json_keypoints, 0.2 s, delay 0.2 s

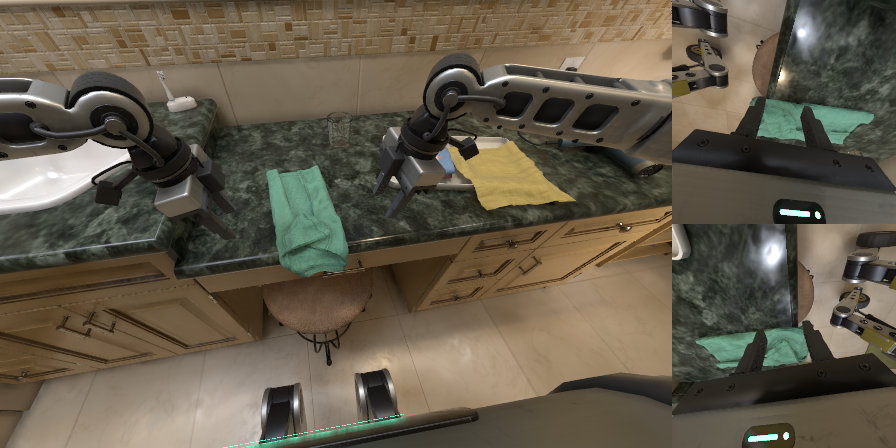R 423 -152 116, 8 21 -97, -98 -16 -12, 50. L 414 145 116, 9 -21 -97, 99 9 7, 50. Base. Head -8 50. Camera 116 -11 430, 64 -9 -77, -14 -99 0
{"right": {"points": [413.3, -176.7, 233.2, 457.5, -145.8, 120.4, 388.8, -157.3, 112.1]}, "left": {"points": [404.0, 169.6, 232.6, 449.2, 147.9, 118.1, 379.6, 141.4, 113.3]}, "base": [0.0, 0.0, 0.000], "head": [-0.139, 0.873]}

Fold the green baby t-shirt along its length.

{"right": {"points": [399.2, -176.4, 222.5, 452.0, -139.6, 114.1, 377.2, -152.8, 100.6]}, "left": {"points": [390.5, 167.8, 221.3, 445.4, 138.8, 111.6, 369.1, 133.8, 101.9]}, "base": [0.0, -0.1, 0.000], "head": [-0.140, 0.875]}
